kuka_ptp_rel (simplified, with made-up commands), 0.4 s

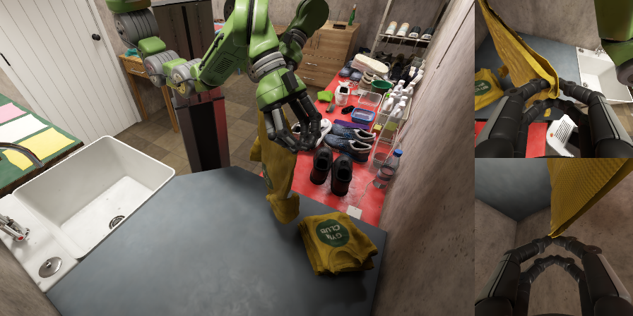R joints -22 51 32 50 138 111 67, 758 44 1323, 66 14 -74, -13 99 7, 0, tips 18 -9 146, 18 7 145, -18 6 144, -18 -5 144. L joints 15 -18 89 73 128 -159 137, 479 108 1298, 31 -71 -64, -79 -56 24, 0, tips 18 8 144, 18 -8 144, -18 -5 143, -18 5 142. Torso joints 831. Base. Camera 1034 -189 1621, -68 24 -69, 37 93 -5

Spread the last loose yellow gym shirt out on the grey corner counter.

R: PTP_REL {A1 1.40, A2 -4.81, A3 -0.27, A4 2.58, A5 1.25, A6 -0.74, A7 0.43}
L: PTP_REL {A1 -4.11, A2 -2.92, A3 -3.87, A4 3.30, A5 -6.83, A6 1.75, A7 -1.31}
